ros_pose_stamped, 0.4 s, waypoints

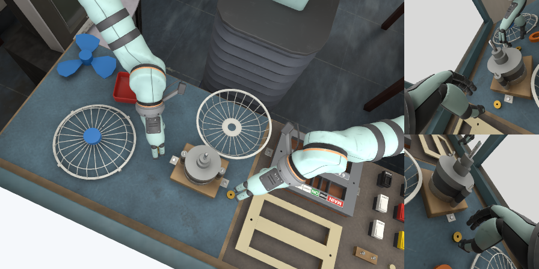R 503 -145 53, -1 0 -100, 89 46 0, 32, tips 13 17 105, 20 62 105, 5 61 105. L 533 101 125, -1 -7 -100, -81 59 -3, 32, tips 13 -17 104, 20 -62 105, 5 -62 105. Base. Camera 714 -15 756, -38 -5 -93, -38 92 11
right_pose: {position: {x: 0.5030, y: -0.1452, z: 0.0531}, orientation: {x: -0.518, y: -0.855, z: 0.000, w: 0.003}}
right_gripper: {position: 0.0317}
right_thumb: {thumb_x: 0.0125, thumb_y: 0.0172, thumb_z: 0.1046}
right_index: {index_x: 0.0197, index_y: 0.0617, index_z: 0.1052}
right_middle: {middle_x: 0.0053, middle_y: 0.0613, middle_z: 0.1054}
left_pose: {position: {x: 0.5326, y: 0.1013, z: 0.1247}, orientation: {x: 0.454, y: -0.890, z: 0.028, w: 0.020}}
left_gripper: {position: 0.0321}
left_thumb: {thumb_x: 0.0127, thumb_y: -0.0169, thumb_z: 0.1043}
left_index: {index_x: 0.0199, index_y: -0.0618, index_z: 0.1051}
left_middle: {middle_x: 0.0052, middle_y: -0.0616, middle_z: 0.1052}
base: {forward: 0.0000, left: 0.0000, turn_left: 0.000}

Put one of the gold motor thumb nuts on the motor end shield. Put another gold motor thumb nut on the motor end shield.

right_pose: {position: {x: 0.5036, y: -0.1445, z: 0.0456}, orientation: {x: -0.518, y: -0.855, z: -0.001, w: -0.001}}
right_gripper: {position: 0.0322}
right_thumb: {thumb_x: 0.0123, thumb_y: 0.0168, thumb_z: 0.1047}
right_index: {index_x: 0.0197, index_y: 0.0618, index_z: 0.1052}
right_middle: {middle_x: 0.0052, middle_y: 0.0616, middle_z: 0.1058}
left_pose: {position: {x: 0.5387, y: 0.0841, z: 0.0453}, orientation: {x: 0.502, y: -0.865, z: 0.002, w: 0.000}}
left_thumb: {thumb_x: 0.0128, thumb_y: -0.0167, thumb_z: 0.1043}
left_middle: {middle_x: 0.0052, middle_y: -0.0612, middle_z: 0.1052}
base: {forward: 0.0001, left: 0.0001, turn_left: 0.000}
